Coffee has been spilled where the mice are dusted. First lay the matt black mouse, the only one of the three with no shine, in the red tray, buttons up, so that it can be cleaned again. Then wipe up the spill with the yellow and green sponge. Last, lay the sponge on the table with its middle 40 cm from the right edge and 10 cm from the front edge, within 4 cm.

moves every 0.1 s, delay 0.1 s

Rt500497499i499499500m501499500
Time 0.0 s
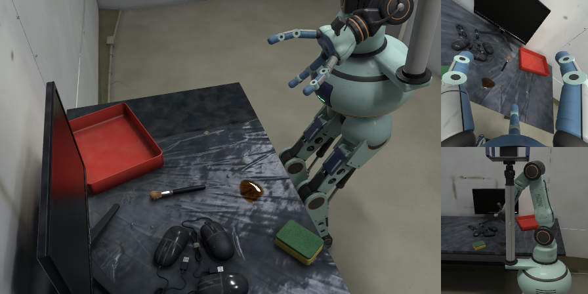C543 R540619439415544472469502595142t500418647i571541647m429541647e587517502

Rt500488494i495497501m505497501
Ri480489506m520489506
Ri480489505m520489505
Ri480489504m520489504
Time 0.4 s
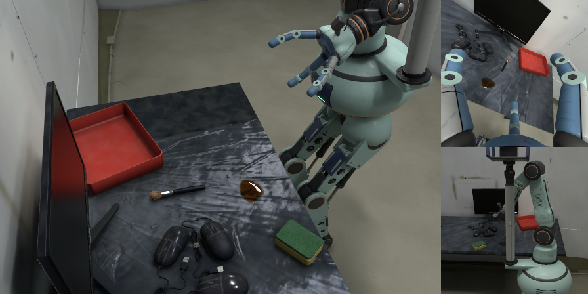C543 R540619439415544472469502595138t500408642i560535650m440535650e587517502

Ri480488501m520488501
Ri480488500m520488500
Ri480489498m520489498
Ri482490497m518490497
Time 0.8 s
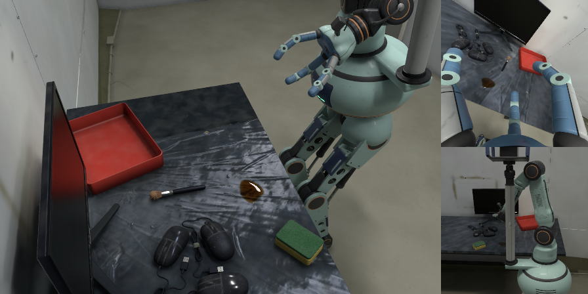C543 R540619439415544472469502595097t500406641i533519652m467519652e587517502

Ri484491497m516491497
Rt500499499i486492497m514492497
Rt500497499i487492497m513492497
Ri490494497m510494497
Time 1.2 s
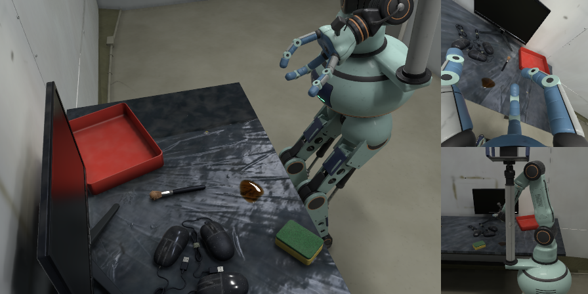C543 R540619439415544472469502595071t500405640i515509648m485509648e587517502

Rt500497499
R498498498497501498500
R494494495491503495500
R488492489483505489500
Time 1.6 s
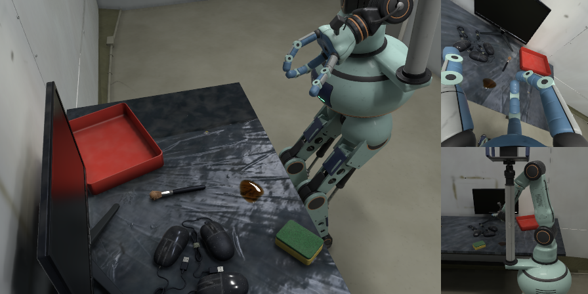C543 R539618438416545471471509595063t500402639i509505647m491505647e587517504

R483493483477507483500
R481500479475509479500
R480509476476509476500
R480518476479509475500
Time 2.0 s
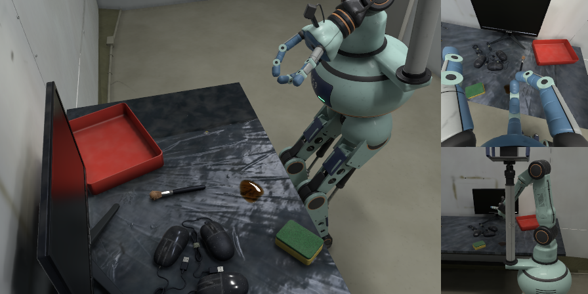C543 R531618429427557462492548587063t500402639i509505646m491505646e585516508

R481525477482510475500
R482531477485510474500
R482535477487510473500
R483537479490508474500
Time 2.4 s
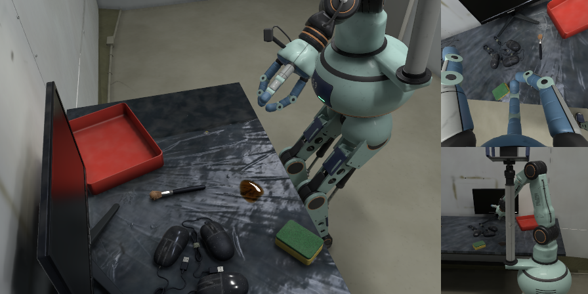C543 R524629419444570457523563574063t500402639i509505646m491505646e579519502

R483538480492505475500
R483537479494502477500
R483535479496499479500
R482531479495498480500
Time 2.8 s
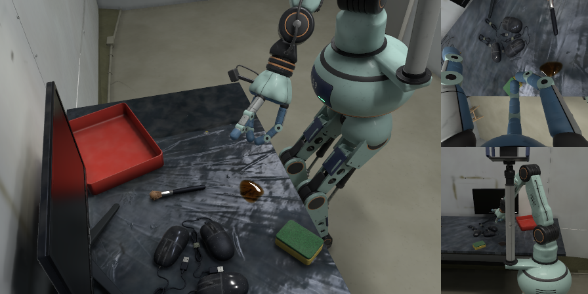C543 R516648409472583451552556565063t500402639i509505646m491505646e563530488

R481528478494499480500
R481526477493502478500
R482527478493505475500
R483527479494507474500
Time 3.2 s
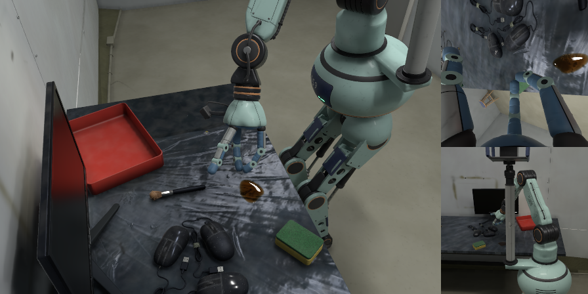C543 R509660399498583444570541558063t500402639i509505646m491505646e548545480

R484529480495507473500
R487531481497506474500
R489532483499505475500
R493526487500504480500
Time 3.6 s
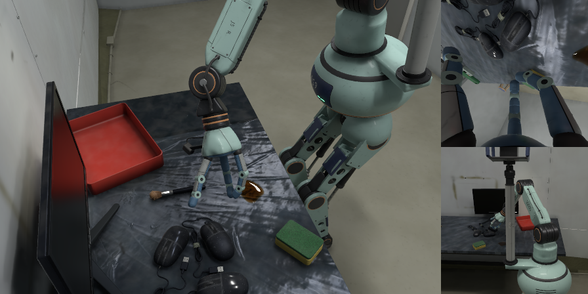C543 R504671391522577440585515550063t500402639i509505646m491505646e537561475

R496519492500502487500
R499510496499501493500
R500504499
hold
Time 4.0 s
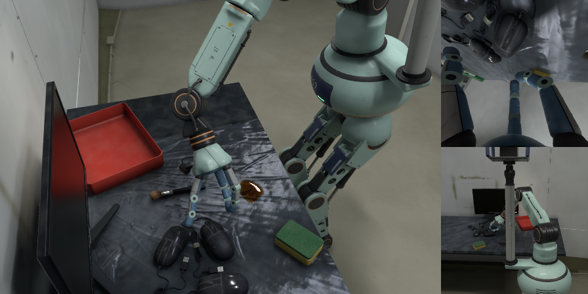C543 R503678388534572439588500548063t500402639i509505646m491505646e531576472

hold
R499505495500499500500t500499499
R498511491501498500500
R500519491
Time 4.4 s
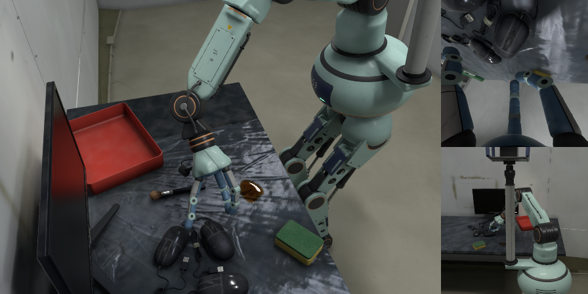C543 R503679387534572439587500549063t500402639i509505646m491505646e530578471

R503524492
R503524494
R501520497
R501516499
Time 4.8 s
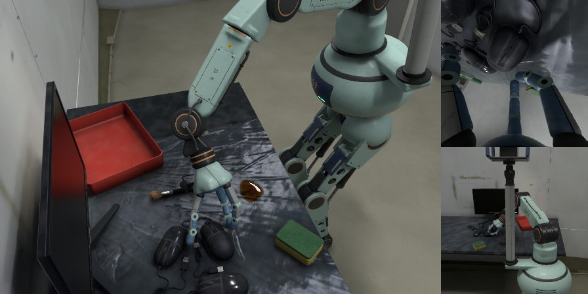C543 R503689384535572440587499550064t500401638i509505646m491505646e530587468

R500512500
R500507500
hold
hold
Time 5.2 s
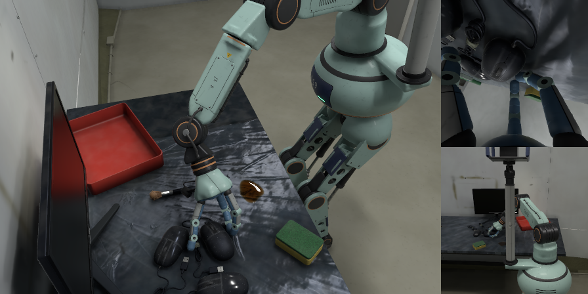C543 R503693384534572440587500549064t500401638i509505646m491505646e529591467

hold
Rt500513507i495497498m505497498
Rt500520510
Rt500520509
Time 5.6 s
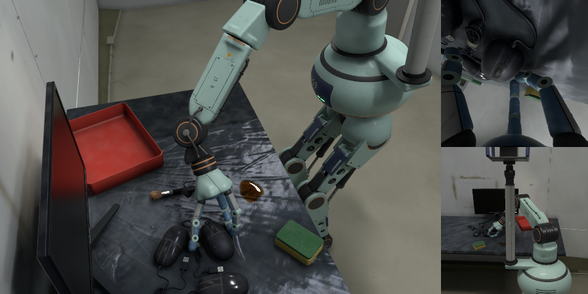C543 R504693384534572440587500549057t500408642i507504646m493504646e529591467

Rt500521507
Rt500521506
Rt500522504
Rt500522503
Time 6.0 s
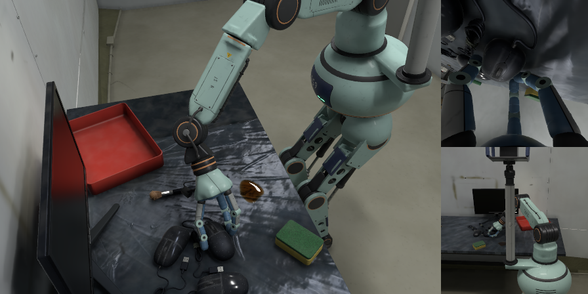C543 R503693384534572440587500549037t500436652i507504646m493503646e529591467

Rt500522501i496497497
Rt500522500i494493495
Rt500523500i493488493
Rt500523499i494486493m506491495
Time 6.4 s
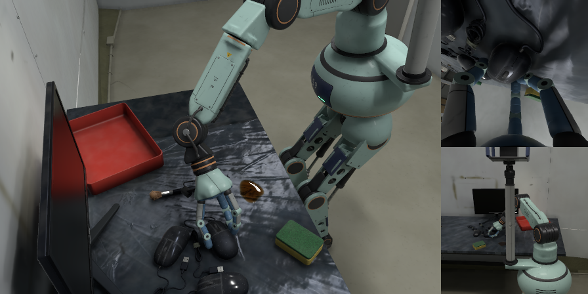C543 R503693384534572440587500549036t500443653i506509646m493507647e529591467

Rt500523499m507487493
R500499500i495488495m506486493
R499493499
R499485496
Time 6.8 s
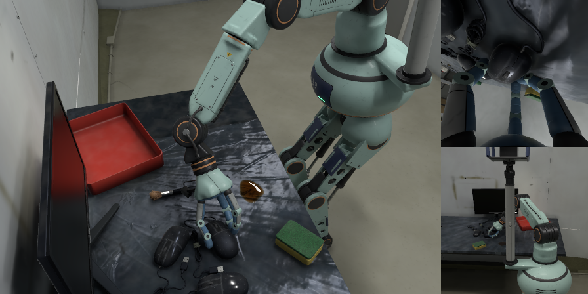C543 R503693384534572440587500549036t500443652i506510647m493507646e529591467

R497474492499501500500
R495466489499503500500
R493459484499506500500
R491456479499509500500
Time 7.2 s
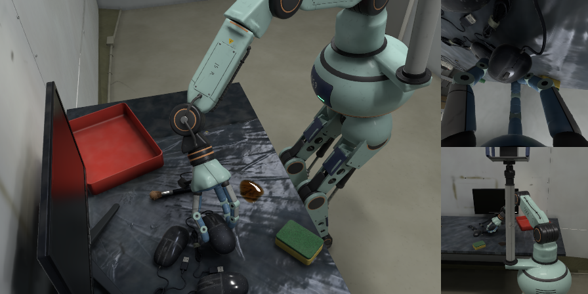C543 R501678379531571437589500545036t500444652i506510647m493507646e531582468

R489454476499510499500
R489453476498511499500
R490453477498511500500
R492452477498511500500
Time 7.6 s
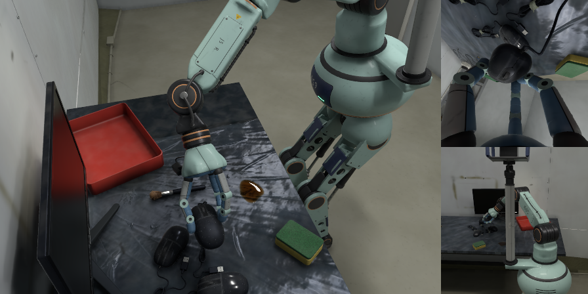C543 R497660369523570432595500532036t500444652i506510647m493507646e534576467

R495452477498511500500
R497451478498511500500
R500450480498510500500
R503450481498509500500
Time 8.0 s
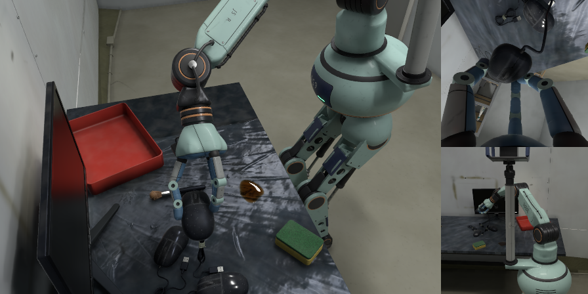C543 R495639360512568428599500516036t500444652i507510647m493507646e540567467

R505450481498509500500
R507450482499509500500
R507450482499509501500
R507451482498508501500
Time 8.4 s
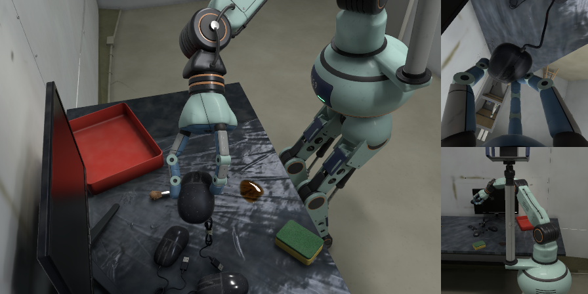C543 R497613350500566425600500501036t500444652i507510647m493507646e548557466

R506454484498508500500
R505460486499507500500
R504469489499505500500
R502481493499504500500
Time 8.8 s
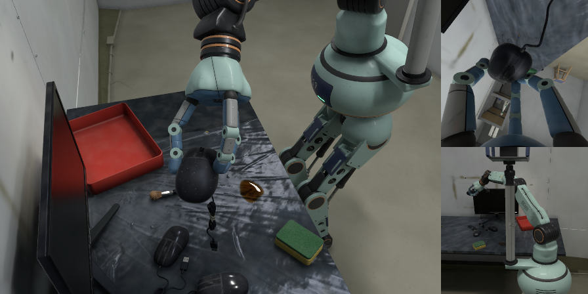C543 R499597345493565424600500491036t500444652i507510647m493507646e552555465

R501490496
R501497499
hold
hold
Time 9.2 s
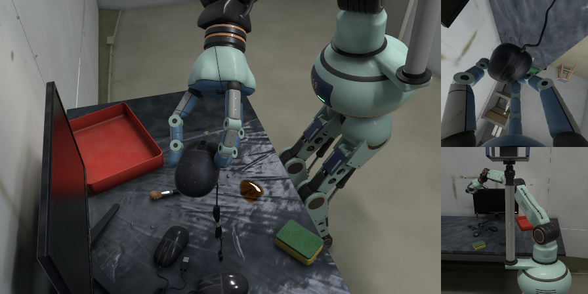C543 R500593343491564424599500489036t500444652i507510647m493507646e553556464

hold
hold
hold
hold
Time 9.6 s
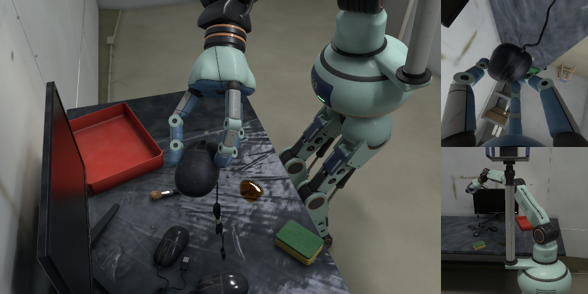C543 R500593343491564424599500489036t500444652i507510647m493507646e553555464

hold
hold
hold
hold
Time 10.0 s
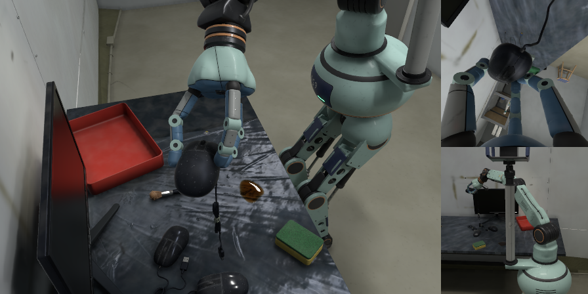C543 R500593343491564424599500489036t500444652i507510647m493507646e553555464

R497500505
R493500510
R490500514500501500500
R489500516501502500500
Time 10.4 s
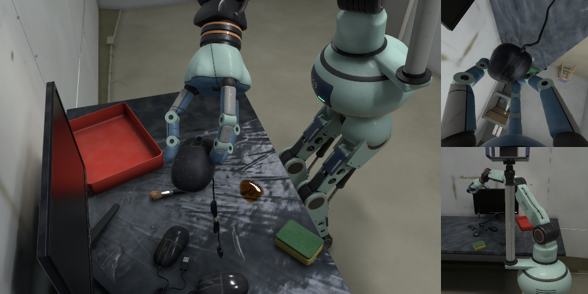C543 R497594347491564424599500488036t500444652i507510647m493507646e552553466

R486499521
R483500526500502500500
R479499531500503500500
R476499534
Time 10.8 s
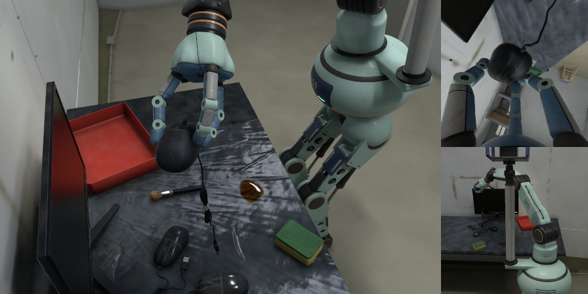C543 R491594356489564424599500485036t500444652i507510647m493507646e551549471

R474500538500503500500
R472500541500504500500
R471499543501503500500
R470500543501503500500
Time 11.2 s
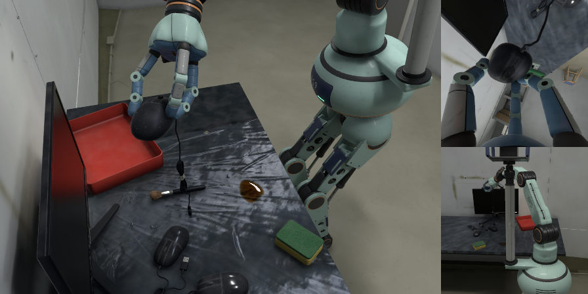C543 R479593373485564425598500480036t500444652i507510647m493507646e549543481

R470500543500503500500
R470500543500503500500
R470499543501504500500
R471500543501504500500
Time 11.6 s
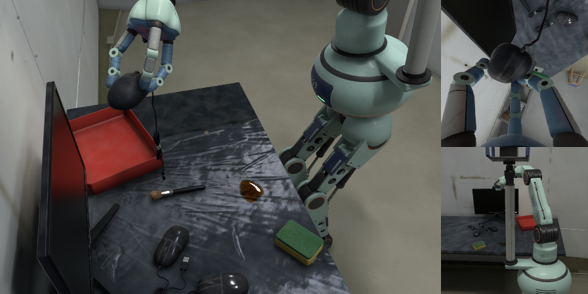C543 R465593393481564426597500476036t500444652i507510647m493507646e546540490

R471500543500503500500
R469499543500503500500
R469499543500504500500
R470500543501504500500
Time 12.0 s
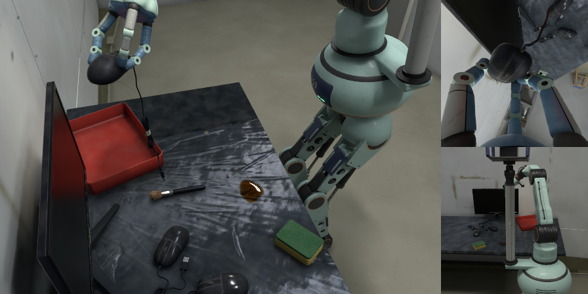C543 R452593412478564427596500471036t500444652i507510647m493507646e542540497

R471500543501504500500
R470500543500503500500
R470500542500503500500
R470500543500504500500
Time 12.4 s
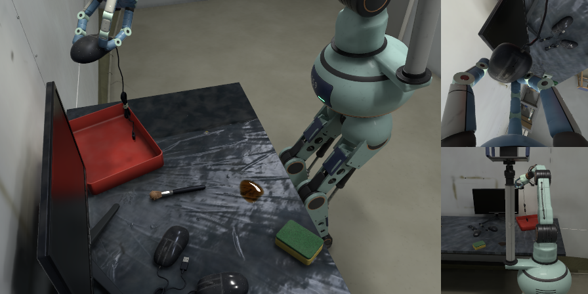C543 R437593433474565428594500465036t500444652i507510647m493507646e535543506

R471500542500504500500
R471499541500503501500
R474500537500503501500
R477500533500503500500
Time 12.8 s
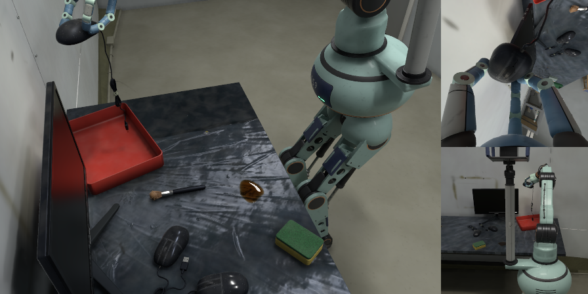C543 R424593451470564430592500461036t500444652i507510647m493507646e528549512

R480500529500503500500
R482500526
R485500520500502500500
R488500515
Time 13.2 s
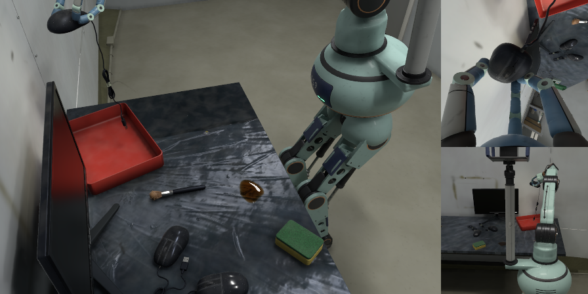C543 R417593462468564431591500458036t500444652i507510647m493507646e524555516

R491500512500501500500
R494500510500501500500
R497499506
hold
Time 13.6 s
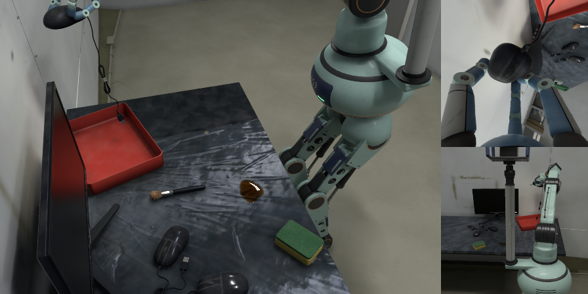C543 R413593467467565431590500457036t500444652i507510647m493507646e520560518

hold
hold
R500500500
hold
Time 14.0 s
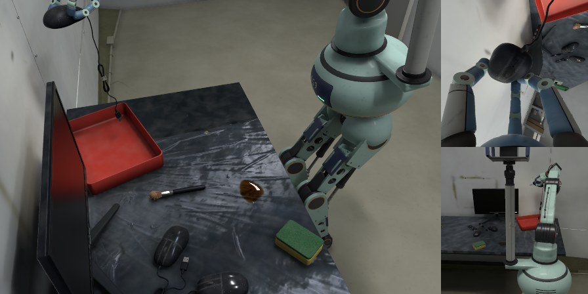C543 R413593467467564431590500457036t500444652i507510647m493507646e520560519

hold
hold
hold
hold
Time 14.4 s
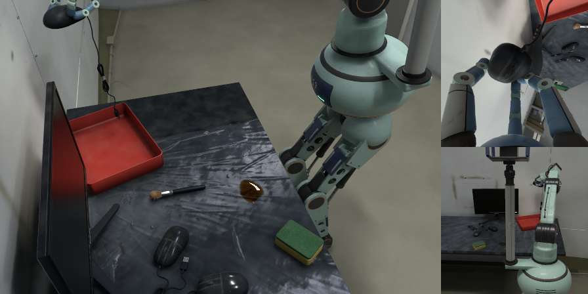C543 R413593467467564431590500457036t500444652i507510647m493507646e520560519

hold
hold
hold
hold
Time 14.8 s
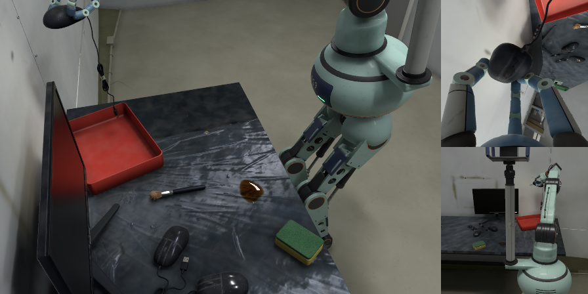C543 R413593467467564431590500457036t500444652i507510647m493507646e520560519

hold
hold
hold
hold
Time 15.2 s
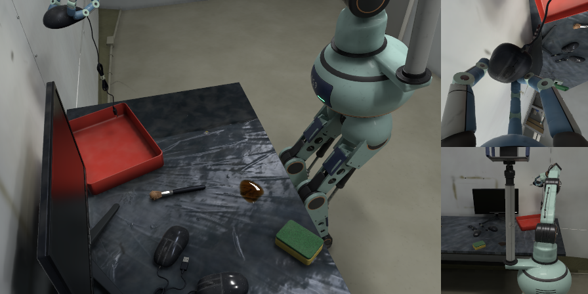C543 R413593467467564431590500457036t500444652i507510647m493507646e520560519

hold
hold
hold
hold
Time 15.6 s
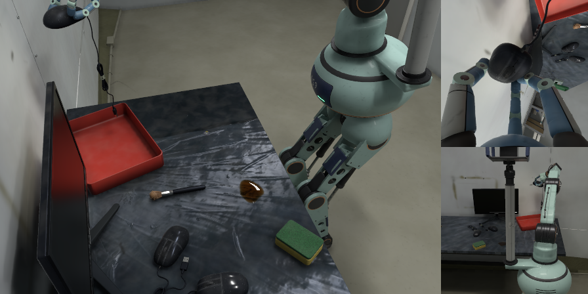C543 R413593467467564431590500457036t500444652i507510647m493507646e520560519

R500509500
R500519499
R500531498501500500500
R501541498502500500500
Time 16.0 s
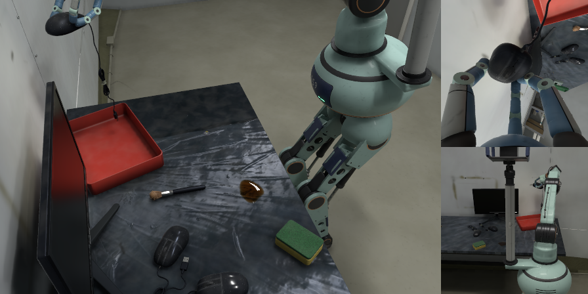C543 R413599467467565431590500457036t500444652i507510647m493507646e520560519

R501549498
R501553499502500499500
R501554499
R501555498502500499500
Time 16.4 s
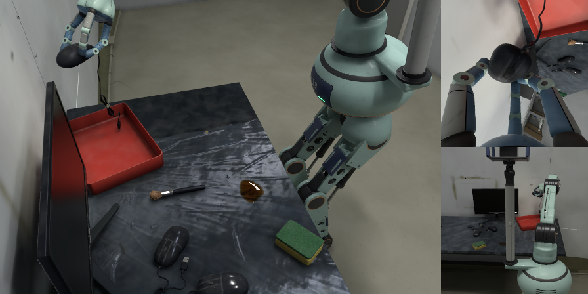C543 R413624466468567433590500457036t500444652i507510647m493507646e518564517

R501554498
R501554497502501500500
R502554495502501499500
R504552492
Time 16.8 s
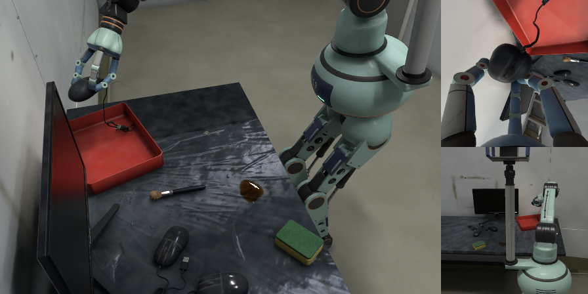C543 R414649464468569435590500456036t500444652i507510647m493507646e514573515

R506549485501500500500
R509545479502500500500
R512540473
R513536470501500500500
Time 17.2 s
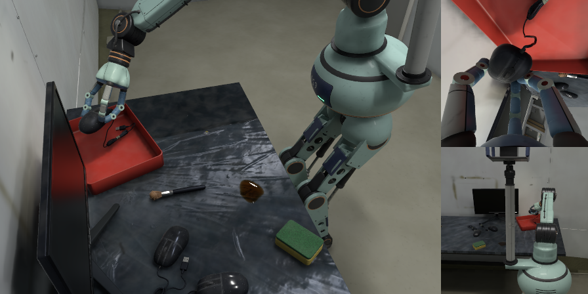C543 R418669455469570436590500456036t500444652i507510647m493507646e512582510

R513535468
R513534468501501499500
R512532471
R510530477501500500500
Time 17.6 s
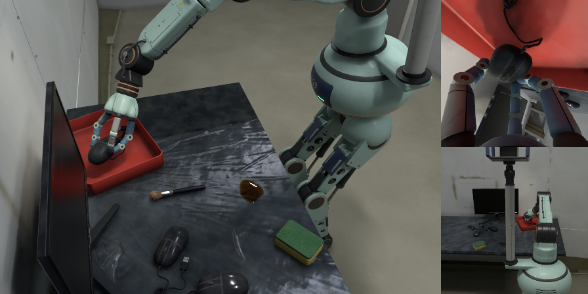C543 R423682443469571437590500456036t500444652i507510647m493507646e511589504

R507525486
R503517494
R500508499
R500503501
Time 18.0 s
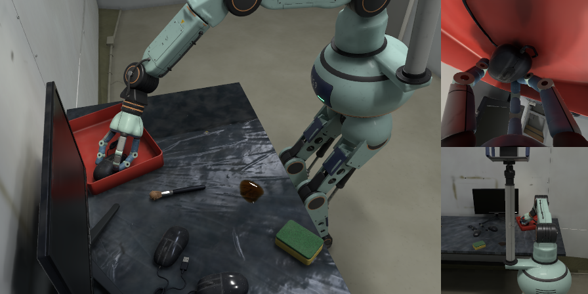C543 R425691438469572437590500456036t500444652i506510647m493506646e511596499

Rm505490495
hold
Rt500498499i500499500m498501500
Rt500482496m497502500
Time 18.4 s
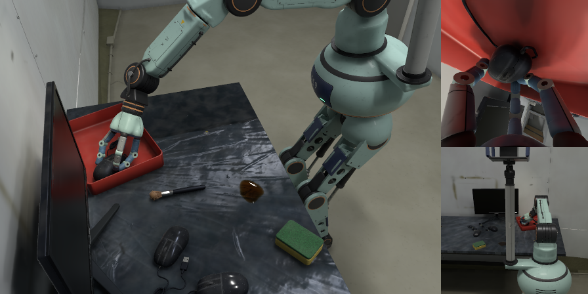C543 R425692438469572437590500456036t500444652i506510647m492507646e511596499

R500502500t500482496m496502500
Rt500482495i503498500m498501500
Rt500483494i502499500m500499500
hold
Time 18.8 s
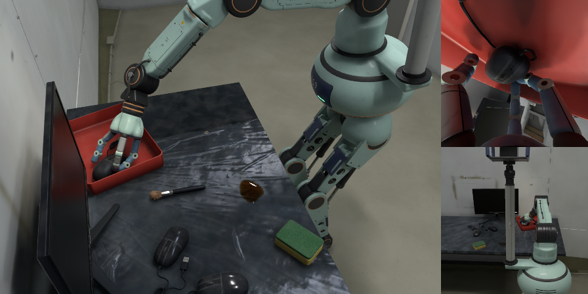C543 R425692438469572437590500456051t500424648i507508647m489508646e511597499

hold
Rt500495498m501499500
Rt500496499
Rt500496499
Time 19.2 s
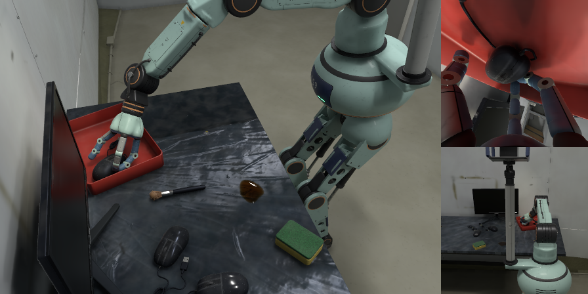C543 R425692438469572438590500456059t500411643i508508647m490507646e511597499

Rt500496499
Rt500495498
Rt500494497
R500499500t500493496
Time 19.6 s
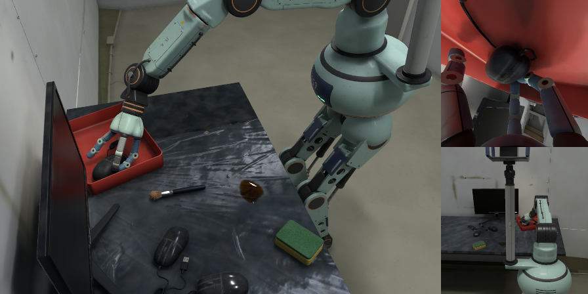C543 R425692438469572438590500456062t500406641i508508647m490507646e511597499

R499492500t500493496
R498482500500500501500t500494496
R499469500499500502500t500495496
R501459500t500498498i501499500
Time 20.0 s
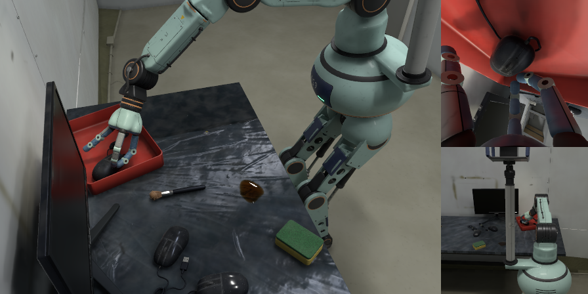C543 R424686438468571437590501456068t500398636i508508647m490507646e512594500

R503453499498502500500t500501501i501498500
R506452497496504496500t500503502i502498500
R517458491494507489500t500504503m500499501
R528469483493509483500t500504502
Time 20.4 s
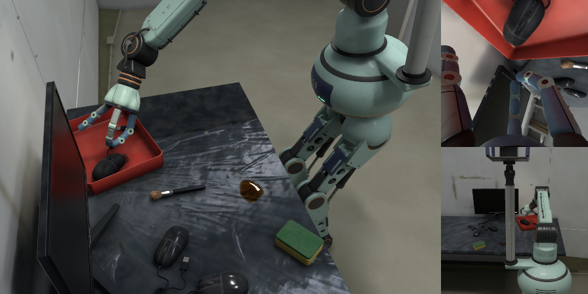C543 R427666437468569435587496452067t500399637i509506647m490507646e515577501

R536483477493510479500t500502501
R541494474493510476500
R542499474494510474500t500499500
R542501474495509474500
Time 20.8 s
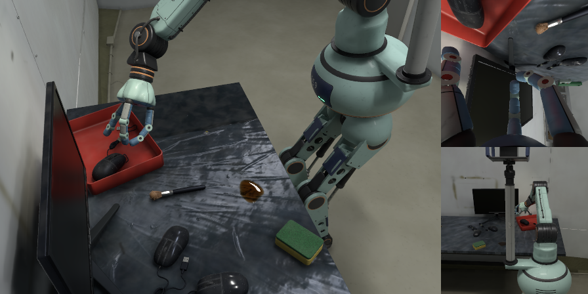C543 R443660427480571432572464441065t500401638i510506647m490506647e521566498

R542501473497509475500
R542501474498509475500t500502501
R543500473499509475500
R542500473500509475500t500501500
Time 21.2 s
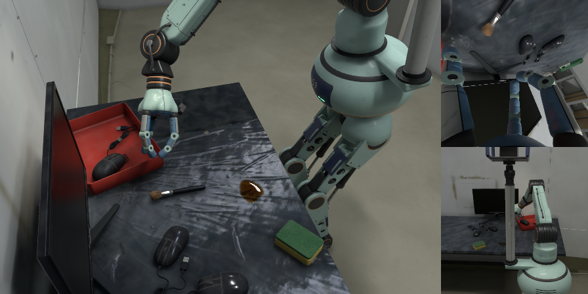C543 R463660415497571430543438435065t500402639i510506647m490506647e525563492

R542501474501509475500t500499499
R542501474502509476500
R542500474503508477500
R542500473504508476500t500499500
